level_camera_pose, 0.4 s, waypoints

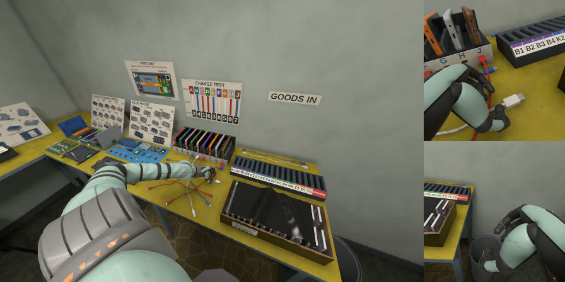R 455 448 -29, -40 82 41, 71 0 70, 14, tips 14 21 91, 14 58 91, 6 37 62. L -12 643 498, 54 82 -21, -35 0 -94, 13, tips 14 -21 90, 14 -58 91, 5 -36 62. Base. Head 44 35. Camera 1462, -2 60 80, 100 4 0
R614612243460582541571500570014t500500500i500500500m500500500 L497661375554582479465500406013t500500500i500500500m500500500 B500500500 E500500

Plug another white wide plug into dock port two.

Ri500501500 L501667373553582479463500407013t499500500
